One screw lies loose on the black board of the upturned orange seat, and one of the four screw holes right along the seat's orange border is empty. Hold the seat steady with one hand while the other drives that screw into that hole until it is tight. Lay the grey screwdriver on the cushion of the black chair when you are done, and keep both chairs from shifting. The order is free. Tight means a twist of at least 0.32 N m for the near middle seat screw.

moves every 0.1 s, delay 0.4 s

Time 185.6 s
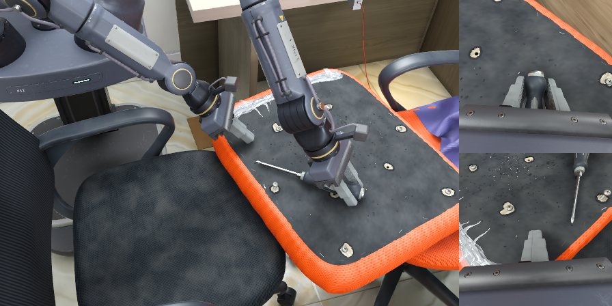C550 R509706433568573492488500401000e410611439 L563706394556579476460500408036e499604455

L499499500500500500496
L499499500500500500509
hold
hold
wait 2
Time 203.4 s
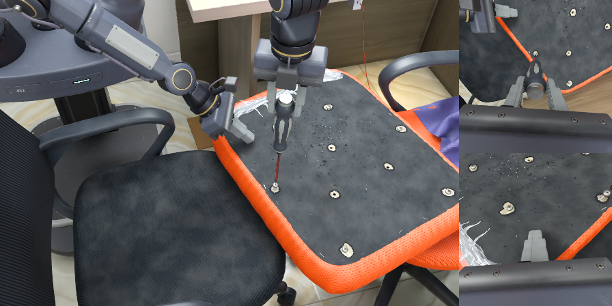C550 R509706433568573492488500401000e410611438 L521649400500600500600500491035e487577469

L498498501500442500500
L499499500500441500500e496500495
L499499500500441500500
L499499501500442500500
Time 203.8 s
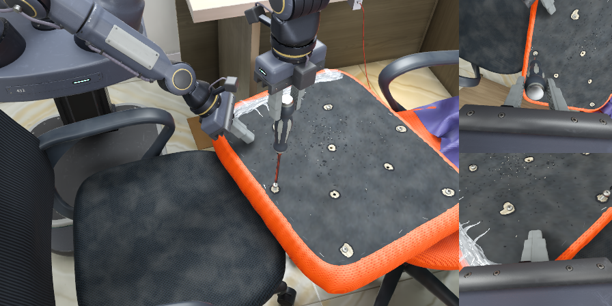C550 R509706433568573492488500401000e410611438 L521649399500600500574500567035e484575467

L499498501500443500500
L499498501500442500500
L499499500500441500500
L499499500500442499500
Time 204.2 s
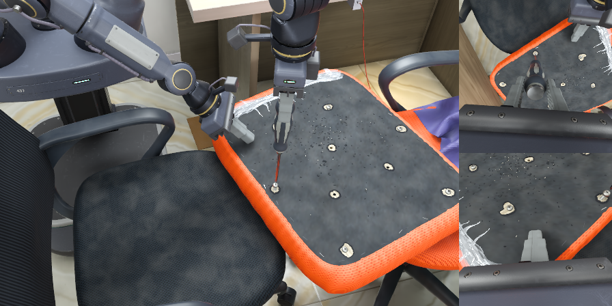C550 R509706433568573492488500401000e410611438 L521649399500600500500500600035e482574465

L499498501500455499500
L499498501500477500500
hold
L499499501500499500500
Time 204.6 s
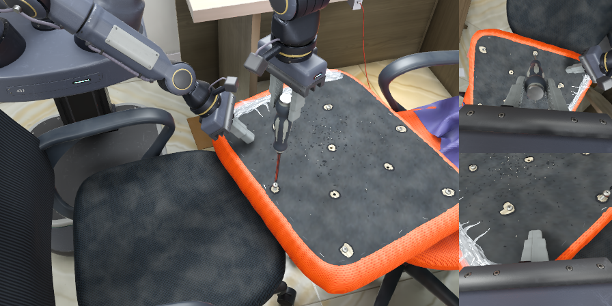C550 R509706433568573492488500401000e410611438 L521649399500600500426500568035e478573463

hold
hold
L499504501500492500500
L499509501500489500500
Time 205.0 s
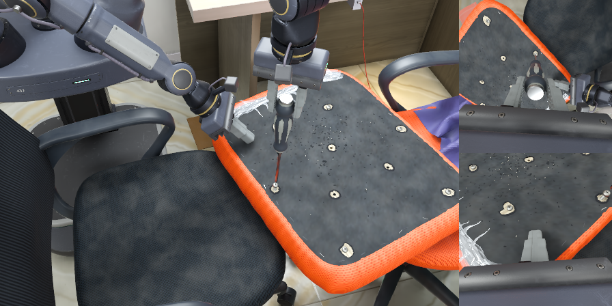C550 R509706433568573492488500401000e410611438 L521649399500600500405500533035e476573462

L498508500500511500500
L498502500499538500500
L499501501500553500500
L500501501500556500500
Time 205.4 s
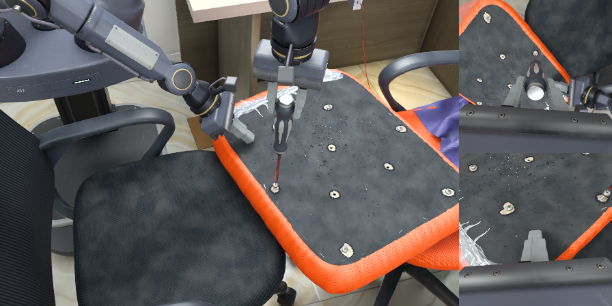C550 R509706433568573492488500401000e410611438 L521651400500600500403500525035e476573461

L499501501500557500500
L499501501500558500500e512504507
L499501501500557500500
L500501501500558500500
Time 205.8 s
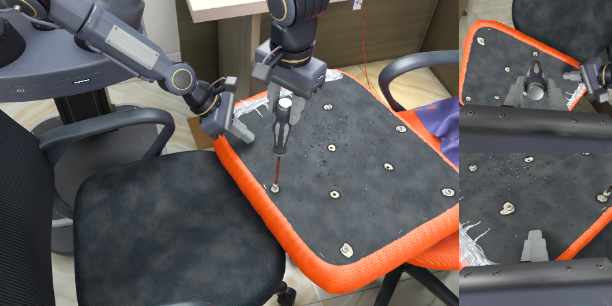C550 R509706433568573492488500401000e410611438 L521652399500600500429500570035e478573462

L499501501500558500500
L499501501500557500500
L499501501500558500500
L499501501500558500500
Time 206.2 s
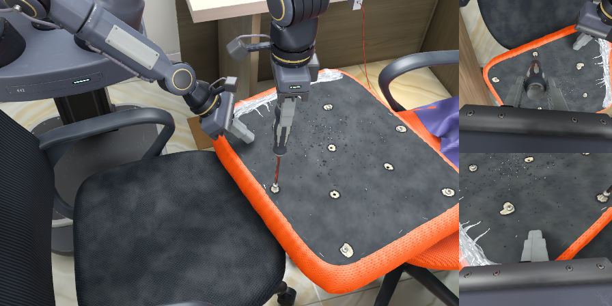C550 R509706433568573492488500401000e410611438 L521652399500600500503500600035e482574465

L499501501500558500500
L499501501500558500500
L499501501500557500500
L499501501500558500500
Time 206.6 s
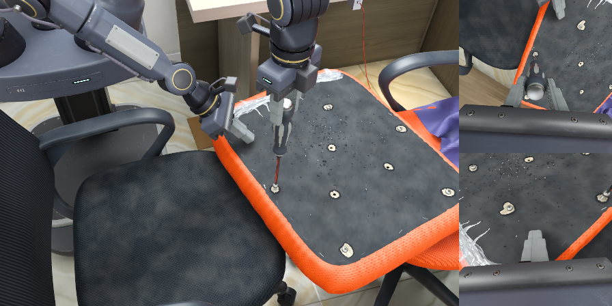C550 R509706433568573492488500401000e410611438 L521652399500600500574500568035e485576467

L499501501500558500500
L499501501500557500500e510508505
L499501501500557500500
L500501501500558500500
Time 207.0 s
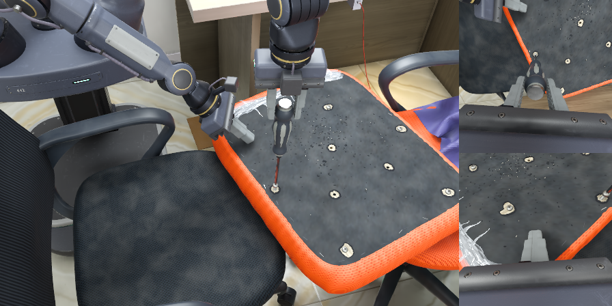C550 R509706433568573492488500401000e410611438 L521652399500600500600500492035e487577469

L500501501500558500500
L499501501500557500500
L499501501500557500500
L499500501500552500500
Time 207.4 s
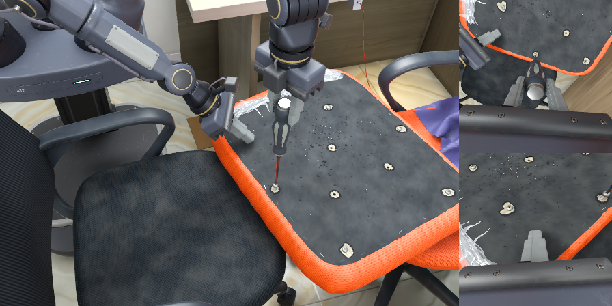C550 R509706433568573492488500401000e410611438 L521652399500600500563500422035e491579471

L499495501500526500500
L499490501500497500500
L499490501500468500500
L499495501500451500500
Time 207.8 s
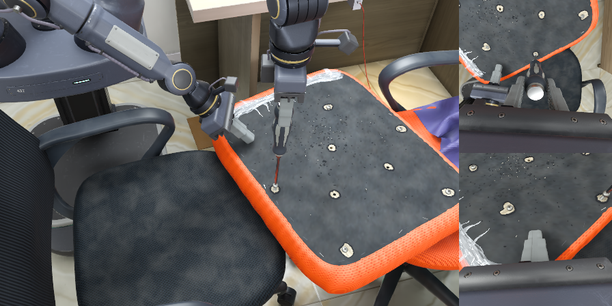C550 R509706433568573492488500401000e410611438 L521652399500600500488500401035e493581472

L499498500500444500500
L499498501500443500500e496497498
L499498501500443500500
L499499501500442500500
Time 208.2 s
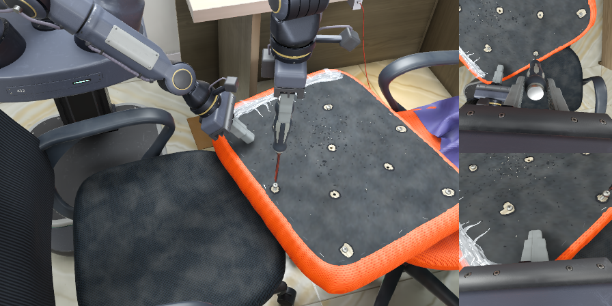C550 R509706433568573492488500401000e410611438 L521650400500600500493500400035e493581472

L499499500500442499500
L499498500500443499500
L499498501500442500500
L499498501500441500500
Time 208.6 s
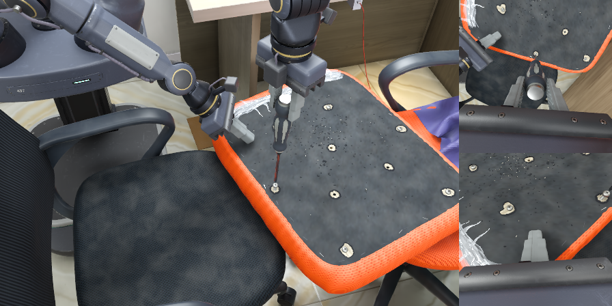C550 R509706433568573492488500401000e410611438 L521649400499600500575500434035e491579471

L499499501500443500500
L499498500500442500500
L499499501500441500500
L499499501500443500500e496499497
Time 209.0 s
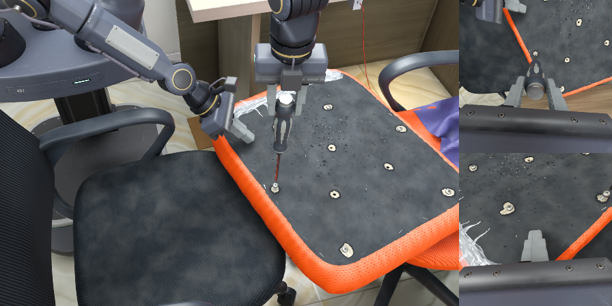C550 R509706433568573492488500401000e410611438 L521649400500600500599500511035e487577469

L499499501500443500500
L499498501500441500500
L498498500500442500500
L499499500500443500500
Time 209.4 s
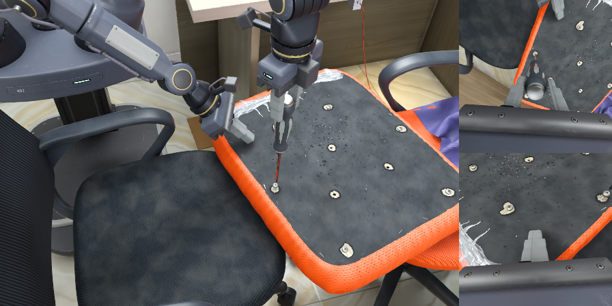C550 R509706433568573492488500401000e410611438 L521649400500600500559500581035e484575467

L499499500500442499500
L499499501500442499500
L499498501500443500500
L499498501499447500500
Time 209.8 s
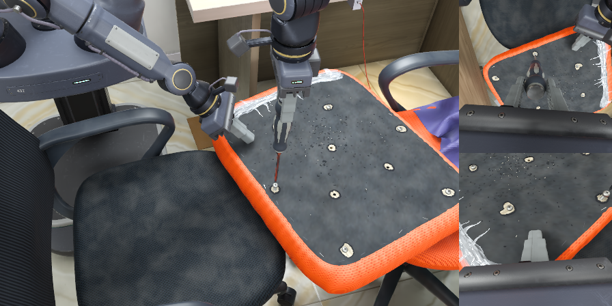C550 R509706433568573492488500401000e410611438 L521649399500600500480500598035e481574465

L499498501500464500500
hold
hold
hold
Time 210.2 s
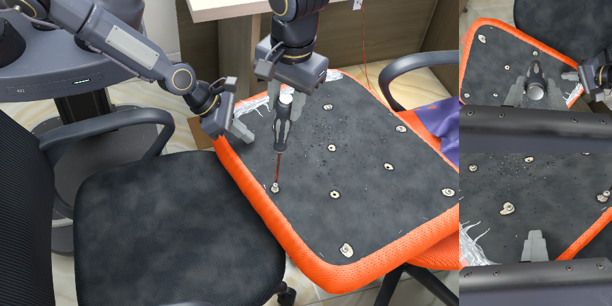C550 R509706433568573492488500401000e410611438 L521649399500600500414500551035e478573463

L499504500500492499500
L499509500500488499500
L498508501500510500500
L499502501500539500500
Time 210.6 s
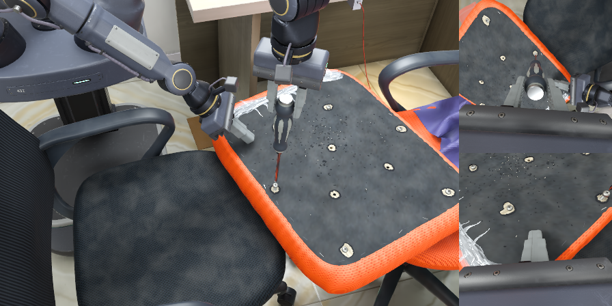C550 R509706433568573492488500401000e410611438 L521649400500600500405500533035e477573462

L499501501500553500500e512504507
L499501501500558500500
L499501501500558500500
L499501501500556500500
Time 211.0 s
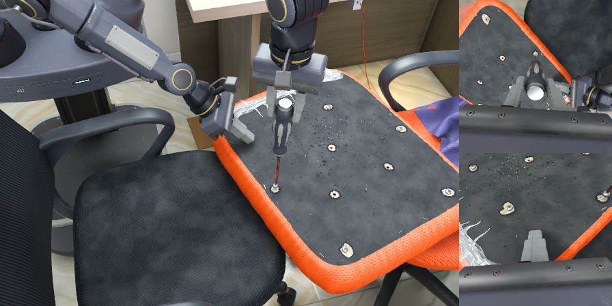C550 R509706433568573492488500401000e410611438 L521652399500600500407500537035e477573461

L499501501500557500500
L499501501500558500500
L499501501500558500500
L499501501500558500500
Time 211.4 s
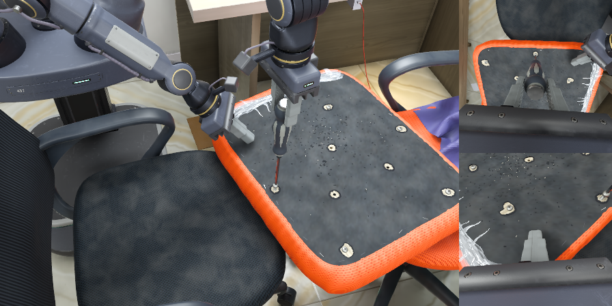C550 R509706433568573492488500401000e410611438 L521652399501600500463500593035e480574464

L500501501500558500500
L499501501500557500500
L499501501500558500500
L499501501500557500500
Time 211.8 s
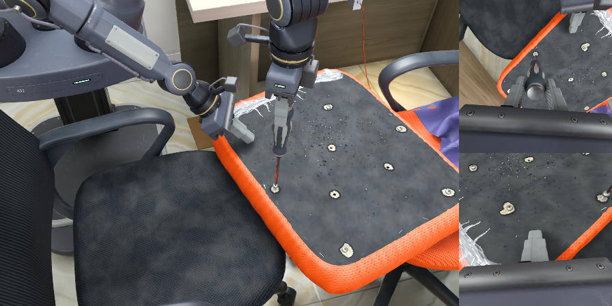C550 R509706433568573492488500401000e410611438 L521652399500600500542500591035e483575466

L499501501500558500500
L499501501500558500500e511507505
L499501501500558499500
L500501501500557500500
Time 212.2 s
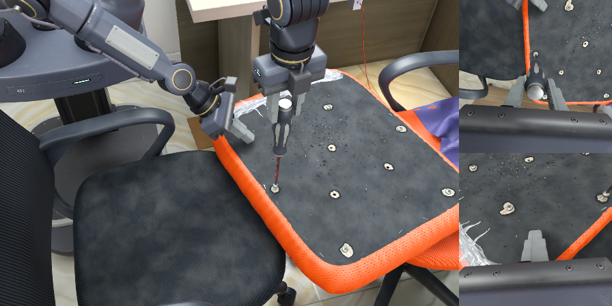C550 R509706433568573492488500401000e410611438 L521652399500600500595500533035e486577468

L500501501500558500500
L500501501500558500500
L499501501499557499500
L499501501499557499500
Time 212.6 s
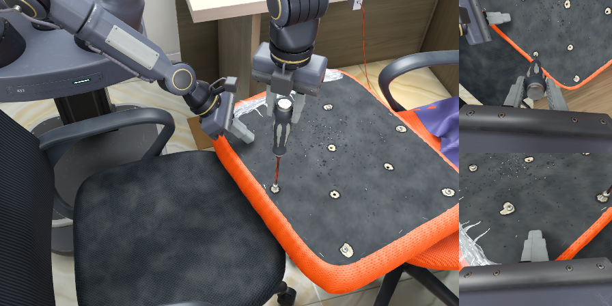C550 R509706433568573492488500401000e410611438 L521652399500600500589500454035e490579470

L499501500499557500500
L500500500500553500500
L499495500499527500500
L499490501499496500500
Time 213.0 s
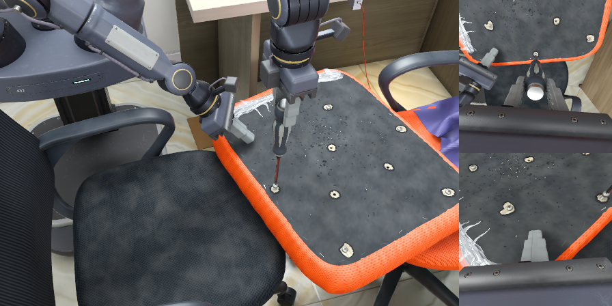C550 R509706433568573492488500401000e410611438 L521652400500600500527500404035e492581471

L499490501500469500500
L499495501500452500500e496497497
L499498501500443500500e496497497
L499498501500443500500
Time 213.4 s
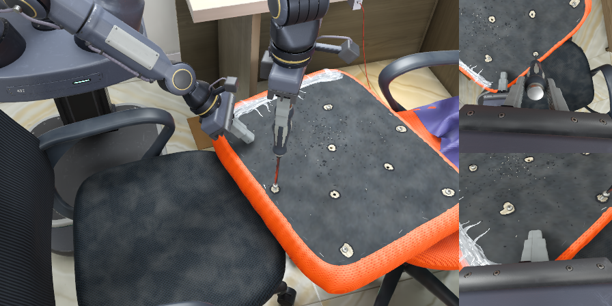C550 R509706433568573492488500401000e410611438 L521651399500600500475500403035e494582472

L499498500500443500500
L499498500500442500500
L499498501500442500500
L499498501500442500500
